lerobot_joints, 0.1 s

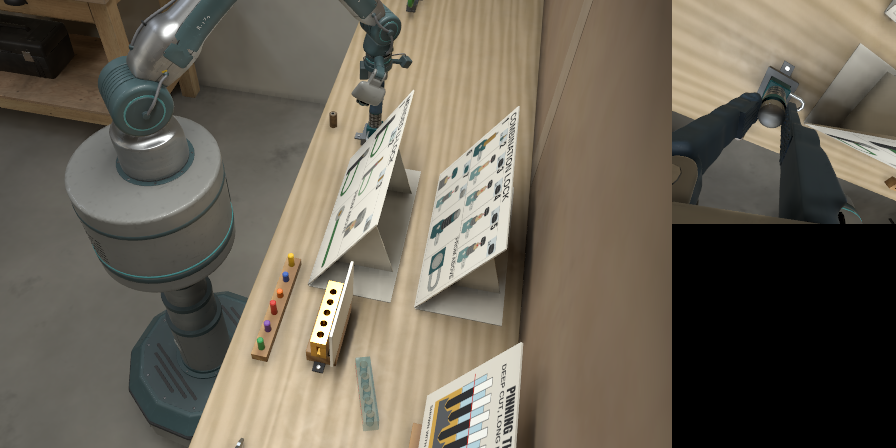R joints 10 45 97 0 38 -150, 601 -100 126, 0 0 -100, -65 -76 0, 29. Torso joints 304. Base. Camera -266 -1049 1200, 39 51 -77, 78 -62 -1
{"j1.pos": 10.0, "j2.pos": 45.0, "j3.pos": 97.2, "j4.pos": 0.2, "j5.pos": 37.7, "j6.pos": -149.7, "grip.pos": 32, "t1.pos": 303.7, "forward.pos": 0.0, "left.pos": 0.0, "turn_left.pos": 0.0}

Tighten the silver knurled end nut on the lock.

{"j1.pos": 9.7, "j2.pos": 44.6, "j3.pos": 98.0, "j4.pos": 0.3, "j5.pos": 37.4, "j6.pos": -131.9, "grip.pos": 19, "t1.pos": 303.7, "forward.pos": 0.0, "left.pos": -0.2, "turn_left.pos": 0.0}
